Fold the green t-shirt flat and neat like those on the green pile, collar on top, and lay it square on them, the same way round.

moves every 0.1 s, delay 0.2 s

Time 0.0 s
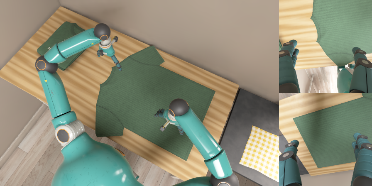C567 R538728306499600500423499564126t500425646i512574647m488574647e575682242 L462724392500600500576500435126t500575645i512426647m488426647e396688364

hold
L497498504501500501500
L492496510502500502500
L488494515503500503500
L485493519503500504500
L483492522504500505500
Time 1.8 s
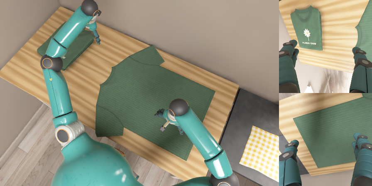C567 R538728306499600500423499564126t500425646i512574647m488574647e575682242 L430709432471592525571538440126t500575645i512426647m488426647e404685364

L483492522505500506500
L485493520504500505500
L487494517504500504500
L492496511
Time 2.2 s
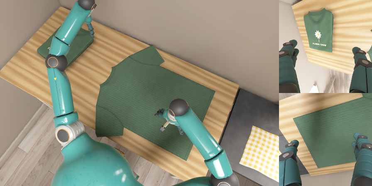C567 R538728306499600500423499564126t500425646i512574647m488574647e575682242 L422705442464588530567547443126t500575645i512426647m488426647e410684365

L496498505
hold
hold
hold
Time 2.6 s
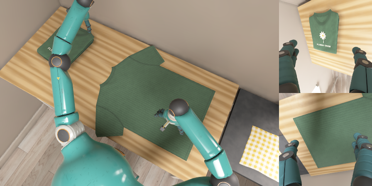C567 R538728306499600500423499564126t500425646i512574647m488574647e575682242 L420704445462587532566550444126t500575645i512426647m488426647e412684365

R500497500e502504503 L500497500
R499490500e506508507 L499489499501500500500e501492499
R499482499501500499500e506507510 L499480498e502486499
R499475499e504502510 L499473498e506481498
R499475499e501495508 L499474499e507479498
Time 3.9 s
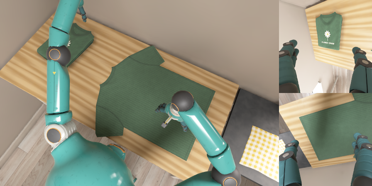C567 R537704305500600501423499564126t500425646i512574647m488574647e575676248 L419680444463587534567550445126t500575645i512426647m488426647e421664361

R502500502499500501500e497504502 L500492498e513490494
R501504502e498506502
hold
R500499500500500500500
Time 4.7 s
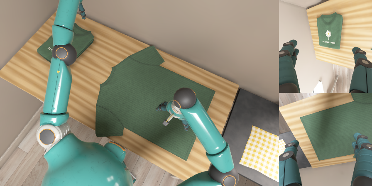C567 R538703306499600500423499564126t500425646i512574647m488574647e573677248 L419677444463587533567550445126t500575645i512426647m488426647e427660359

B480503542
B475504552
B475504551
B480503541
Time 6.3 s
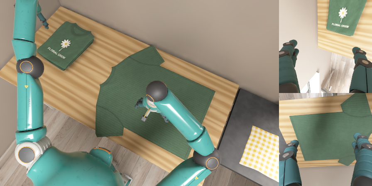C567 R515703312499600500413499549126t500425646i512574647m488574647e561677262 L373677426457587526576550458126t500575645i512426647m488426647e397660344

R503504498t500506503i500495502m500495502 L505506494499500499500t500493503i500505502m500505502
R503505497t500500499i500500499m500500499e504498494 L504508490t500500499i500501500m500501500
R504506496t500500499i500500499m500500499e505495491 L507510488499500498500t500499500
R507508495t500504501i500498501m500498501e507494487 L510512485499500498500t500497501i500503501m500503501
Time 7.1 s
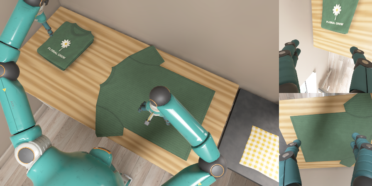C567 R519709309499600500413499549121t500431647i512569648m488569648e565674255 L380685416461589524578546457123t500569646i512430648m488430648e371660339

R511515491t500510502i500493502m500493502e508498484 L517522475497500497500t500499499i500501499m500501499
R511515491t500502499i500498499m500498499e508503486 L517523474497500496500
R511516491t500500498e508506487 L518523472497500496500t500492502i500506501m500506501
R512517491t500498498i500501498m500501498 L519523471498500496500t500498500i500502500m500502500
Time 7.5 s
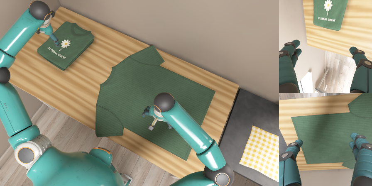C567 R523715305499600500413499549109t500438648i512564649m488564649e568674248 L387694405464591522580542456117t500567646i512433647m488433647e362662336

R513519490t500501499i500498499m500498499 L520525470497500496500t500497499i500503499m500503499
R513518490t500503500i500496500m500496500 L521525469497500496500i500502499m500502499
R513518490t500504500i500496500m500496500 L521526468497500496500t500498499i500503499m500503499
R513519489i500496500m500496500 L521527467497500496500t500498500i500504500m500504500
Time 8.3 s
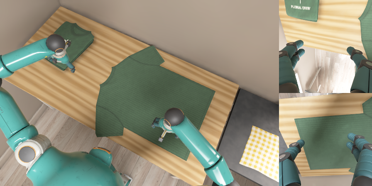C567 R534731296499600500413499549101t500440646i512558647m488558647e575681234 L405717377475596515584529453101t500560645i512442647m488442647e353666333

R514519489t500508500i500496500m500496500 L522528466497500495500t500492500i500505500m500505500
R514520489500499499500t500501500i500496500m500496500 L522528466497500495500t500497500i500505500m500505500
R514520489t500508500i500495500m500495500 L522528466497500496500t500491500i500505500m500505500
R514520489i500495500m500495500 L522528466498500496500t500499500i500505500m500505500
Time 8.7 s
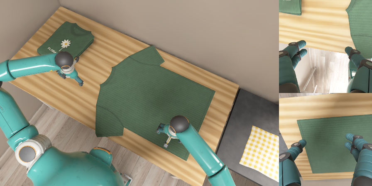C567 R541740292500600500413500549090t500447646i512554647m488554647e578684227 L414729361481597512585522452089t500554645i512448646m488448646e354668334

R514519489t500508499i500495500m500495500 L522527467498500496500t500492500i500505500m500505500
R513519489i500495500m500495500 L521526468497500496500t500499500i500505500m500505500
R513518489t500505500i500495500m500495500e501500485 L521525469497500496500t500492500i500505500m500505500e515500510
R512518490t500499500i500495500m500495500 L520525470498500496500t500498500i500505500m500505500
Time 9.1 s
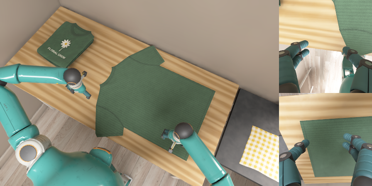C567 R546748287500600500413500549077t500454645i512548647m488548647e579687219 L424741347486599508586516452078t500548646i512453646m488453646e358669338

R512517491t500505500i500495500m500495500 L519524471498500496500t500493500i500505500m500505500
R512517491t500501500i500495500m500495500 L518524472497500496500t500499500i500504500m500504500
R511516491t500502500i500495500m500495500 L518522473498500496500t500498500i500505500m500505500
R510515491t500504500i500495500m500495500 L517521474498500497500t500496500
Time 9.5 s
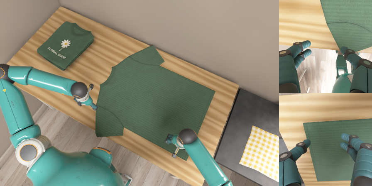C567 R552756283500600500413500549069t500457646i512543647m488543647e579687214 L432751334492600505587510451068t500543646i512459646m488459646e366671342

R510514492i500495500m500495500 L516520475498500497500i500504500m500504500
R509513493t500505500i500496500m500496500 L515519477498500497500t500495500i500503500m500503500e524506509
R509512493t500505500i500496500m500496500 L514517479498500497500t500495500i500504500m500504500
R509512493t500505499i500496499m500496499 L513516481499500497500t500497500i500502500m500502500
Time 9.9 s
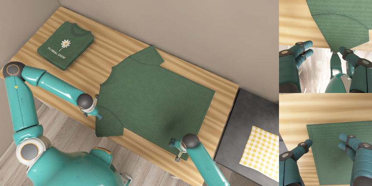C567 R556762279500600500413500548060t500461646i512537647m488537647e579689210 L439760323496600502587505451060t500540646i512463646m488463646e377674347

R507511494t500512498i500491499m500491499 L511515482499500498500t500490498i500508499m500508499
R506509495t500502500i500498500m500498500 L510513484499500498500t500498500i500502500m500502500
R505507496t500508499i500493499m500493499 L508510488499500498500t500491498i500507499m500507499
Rt500496501i500502501m500502501 Lt500502501i500499501m500499501
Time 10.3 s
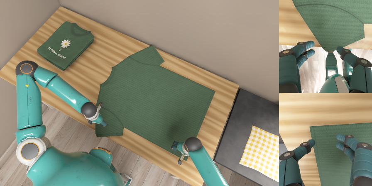C567 R559767277500600500413500549044t500469644i512531646m488531646e579689207 L444767315499600501587501451047t500532645i512468646m488468646e386678350

hold
hold
L500500500i500498500m500498500
R500502500 L500502500
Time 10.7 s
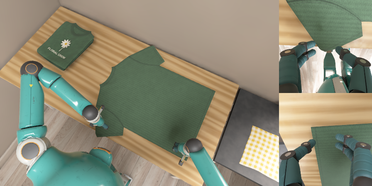C567 R560768276500600500413500549049t500466645i512532647m488532647e579689206 L445768313500600500587500451049t500534646i512468647m488468647e387679350

R500506500 L501506500
R500509500 L501510500
R501512500 L501512500
R501514500i500501500m500501500 L501513499t500501500
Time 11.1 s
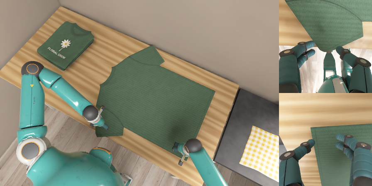C567 R560770276500600500413500549050t500466645i512533647m488533647e579690207 L446770313500600500587500451050t500534646i512467647m488467647e388681351

R501515500 L501515499
R501516500t500499500 L502516500i500499500m500499500
R501516500 L502516500e508509502
R501515499 L502515499
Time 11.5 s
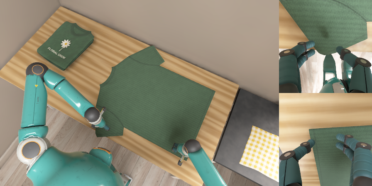C567 R560777276500600500413500549050t500466645i512533647m488533647e580693208 L446777313500600500587500451051t500535646i512467647m488467647e391686352

R501514499 L502514499
R501512500t500499500i500501500m500501500 L501513499t500501500i500499500m500499500
R500511500 L501511500
R500508500 L500507500
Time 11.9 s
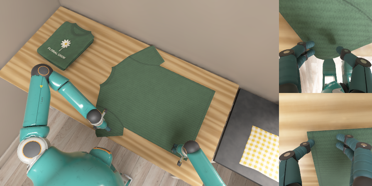C567 R561783276500600500413500549051t500465645i512533647m488533647e580696209 L447783313500600500587500451052t500535646i512466647m488466647e394690353

L500503500
hold
hold
hold
R500502500 L500502500
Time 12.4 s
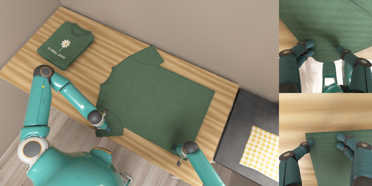C567 R561785276500600500413500549052t500464645i512534647m488534647e580697209 L447785313500600500587500451053t500535646i512466647m488466647e394692353

R500504500m500501499 L500503500
L500503500
Ri500501500
Rm500502500
Rm500502501
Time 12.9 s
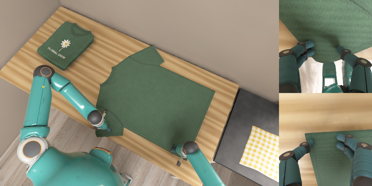C567 R561785276500600501413499549052t500464645i512534646m488534646e580697209 L447785313500600500587500451053t500535646i512466646m488466646e394692353

Rm500501501 Lt500499500
Rt500505500i500497500m500497501 Lt500495499i500503500m500503500
Rt500510498i500492499m500493499 Lt500491498i500507499m500507499
R499503500t500518496i500486498m500487498 Lt500484496i500513498m500513498
R499502500t500522493i500482496m500482496 Lt500478494i500518496m500518496
R499502500t500516495i500485497m500485497 Li500515497m500515497
Rt500506499i500492499m500491499 Lt500491499i500509499m500509499
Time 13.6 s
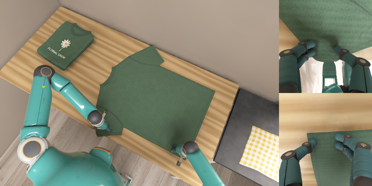C567 R560785276500600501413499549032t500477643i512526645m488527645e580698210 L447785313500600500587500452034t500524643i512473645m488473645e394692353

R499500501t500499503i500498501m500498501 Lt500499502i500503501m500503501
Rt500496504i500500502m500500502 Lt500503503
R499500501t500495503i500503502m500502502 Lt500505503i500498502m500498502
Rt500493503i500505502m500505502 Lt500508503i500495502m500495502
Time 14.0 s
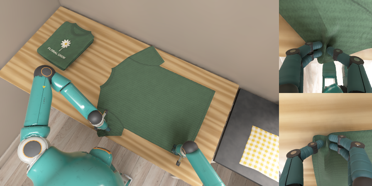C567 R560785276500600500413500549012t500486641i512515644m488516644e580698210 L447786313500600500587500451011t500512641i512484644m488485644e394692353

R499501500t500492502i500507502m500506502 Lt500510503i500493502m500493502
R499501500t500494502i500505502m500505502 L500501500t500507502i500495502m500494502
R498502501i500504502 Li500496502m500495502
hold
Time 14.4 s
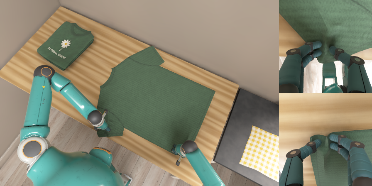C567 R560785276500600501413500549022t500480644i512519646m488519645e580698210 L447785313500600500587500451022t500520645i512481645m488481645e394692353

Rt500504499i500498500m500498500 L500502500t500496499i500501500m500502500
R499502501t500511497i500493498m500493498 L500502500t500489497i500506498m500507498
R498502501t500518493i500487496m500487496 Lt500482493i500512496m500513496
Rt500522491i500483494m500483494 Lt500478490i500517494m500517494
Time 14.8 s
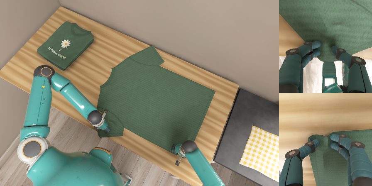C567 R559785277500600501413500549022t500479645i512519646m488519646e580698211 L447785313500600500587500451023t500520645i512481646m488481646e394692353

R499501500i500486495m500486495 Lt500483492i500515495m500514495
Rt500509497i500491497m500491497 Lt500490496i500510497
R499500501t500506498i500493498m500493498 Lt500493498i500508498m500508498
R499500501t500507498m500492498 Lt500492497i500509497m500509497
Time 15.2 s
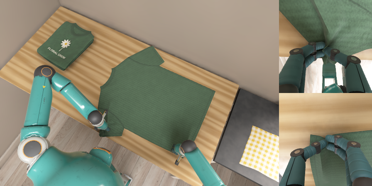C567 R558786277500600500413500549000t500495640i512508643m488508643e580699211 L447786313500600500587500451000t500505639i512492643m488492643e394693353

R499500501i500492497 Lt500491496
Rt500510495i500490496m500490496 Lt500489495i500511496m500511496
R498501501t500511495i500489496m500489496 Lt500488495
Rt500513493i500487495m500487495e500498503 Lt500487493i500513494m500513494
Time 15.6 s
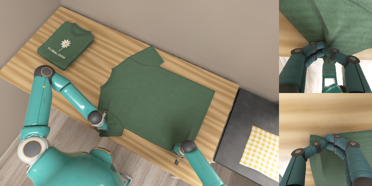C567 R558785277500600500413500549000t500495641i512507644m488508644e580699212 L447786313500600500587500451000t500505640i512492644m488492644e394692353

Rt500516492i500486494m500485494 Lt500484491i500515493m500515493
R499501500t500517491i500485493m500485493 Li500516493
Rm500484493
Rt500517490i500484492 Lt500484491m500515493
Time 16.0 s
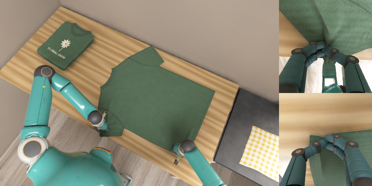C567 R558785278500600500413500549000t500495642i512506644m488507644e580698212 L447786313500600500587500451000t500504641i512492644m488493644e394692353

hold
Rt500518490m500484492 L501501500m500516493
R500501500
Lt500483490i500516492
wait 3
R500497500 L501492500
R500492501 L501483501
R501490502m500483492 L502479503
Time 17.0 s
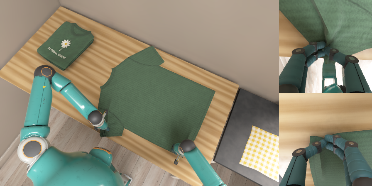C567 R558785278500600500413500549000t500495642i512506645m488507645e580698212 L447785312500600500587500452000t500504641i512492645m488493645e394692353

R501490502499500500500 L502480505e496482497
R502490503 L504480507
R503490504499500501500i500484492 L505480509
R503490505t500518489 L505481510
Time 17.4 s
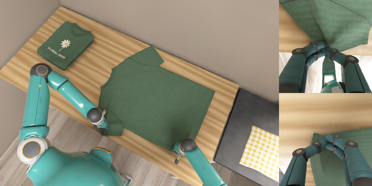C567 R558781278500600500413500549000t500495642i512506645m488507645e580696212 L448776314500600500587500451000t500504641i512493645m488493645e392684352

R503490506499500500500 L506481511
R504491506498500500500 L507482513501500500500
R504492507498500501500 L508482515
R505492508 L509483516
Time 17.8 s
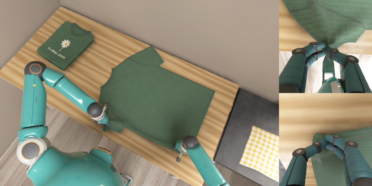C567 R559777281499600498413500549000t500495642i512506645m488507645e580695214 L451768319500600500587500451000t500504641i512493645m488493645e390679351

R504493508499500501500 L509485516
R503496505 L505491511
R501498502
hold
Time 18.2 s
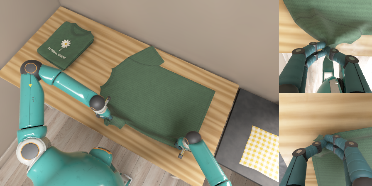C567 R561773284498600496413500549000t500495642i512506645m488507645e580695216 L455761325500600501587500451000t500504641i512493645m488493645e389676350

hold
hold
L500501500500500499500
hold
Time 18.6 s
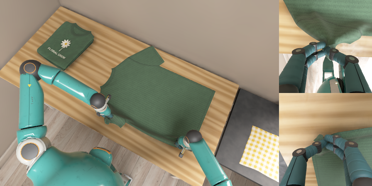C567 R561773284498600496413500549000t500495642i512506645m488507645e580695216 L455761326500600501587500451000t500504641i512493645m488493645e389676350

L500500500
hold
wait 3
R503496504499500500500 L505491508e501493498
R505491508498500501500 L509482517501500500500e502488496
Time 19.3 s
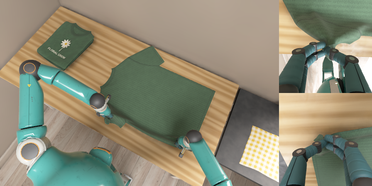C567 R561773284498600496413500549000t500495642i512506645m488507645e580695216 L455761326501600501587500451000t500504641i512493645m488493645e388676350

R506489511498500501500 L511478521
R506490511498500501500 L512479522
R506490511498500501500 L512480523501500500500
R506489511498500501500 L513480523
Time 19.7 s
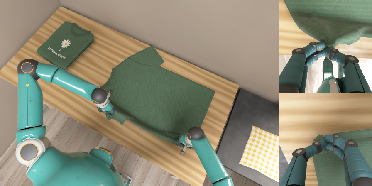C567 R563770287497600494413500549000t500495642i512506645m488507645e580694220 L458754333501600502587500451000t500504641i512493645m488493645e389672349

R507490512498500501500 L513481523501500499500
R507491512498500501500 L513483524
R507494512498500501500 L513489525
R507497512498500501500 L513495525501500500500
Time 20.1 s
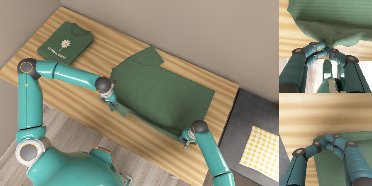C567 R566765292495599491413500548000t500495642i512506645m488507645e579695225 L464745343502600503587500451000t500504641i512493645m488493645e391671348

R507499512498500501500 L513498525
R507500512498500501500 L513499525502500499500
R507501512498500500500 L513502525e513502501
R507502512498500500500 L513504525
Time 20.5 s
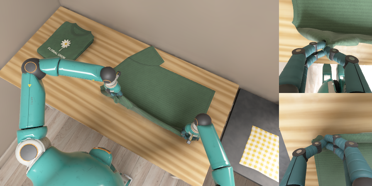C567 R569764297493599488413500549000t500495642i512506645m488507645e578696231 L470743354502600504587500451000t500504641i512493645m488493645e395672349

R507503512498500501500 L513505524501500500500
R507503512498500501500 L512507523
R506504511498500501500 L512509523501500499500
R506505510498500501500e495501515 L511511522501500499500
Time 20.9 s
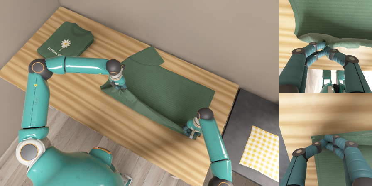C567 R572765302491598485413500549000t500495642i512506645m488507645e576698238 L476745364503600505587500451000t500504641i512493645m488493645e402675350

R506506510 L511512521
R506507510499500500500 L511514520502500500500
R505508509498500501500 L510516519
R504507508 L509515517
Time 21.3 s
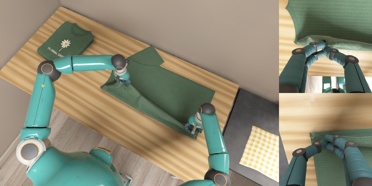C567 R574767307490598482413500548000t500495642i512506645m488507645e574700244 L481750373503600505587500451000t500504641i512493645m488493645e409680350

R502505505499500500500 L505510511
R501502501
hold
hold
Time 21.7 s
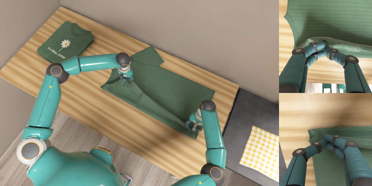C567 R576770310489597480413500548000t500495642i512506645m488507645e573701248 L484755379503600507587500451000t500504641i512493645m488493645e413684350

hold
hold
hold
hold
hold
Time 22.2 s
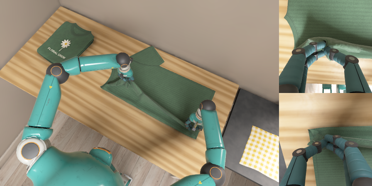C567 R576770310489597480413500548000t500495642i512506645m488507645e573701248 L484755379503600507587500451000t500504641i512493645m488493645e412683350

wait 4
R501502501 L501504501
R502503503 L501508503499500500500
R502505504499500501500 L501512504
R502506504 L501513504
R502507503 L501514504499500501500
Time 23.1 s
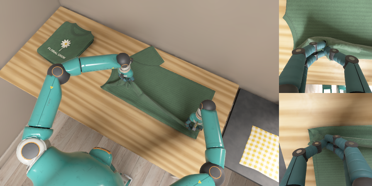C567 R577771311489597480413500549000t500495642i512506645m488507645e572702249 L484758380503600506587500451000t500504641i512493645m488493645e414686350

R502508502 L501516505
R502509503 L502518504499500501500
R502509503499500500500 L501518504499500500500
R502509503 L501518504498500500500
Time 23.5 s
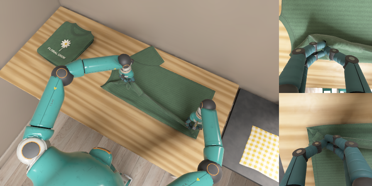C567 R577774312488597479413500549000t500495642i512506645m488507645e571704252 L485765382502600504587500451000t500504641i512493645m488493645e416690350

R502510502 L500518504
R501510501 L501518503499500501500
R501509501 L501517502499500501500
R501508501499500501500 L500516502499500501500
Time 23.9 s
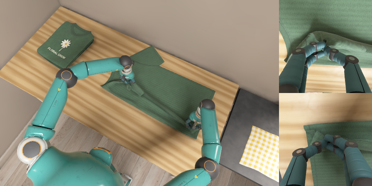C567 R578778313488597478413500549000t500495642i512506645m488507645e569707254 L485773383501600502587500451000t500504641i512493645m488493645e419696350

R501507501 L499515501
R500506500 L500512501
R501505500 L500509501499500500500
L500506500
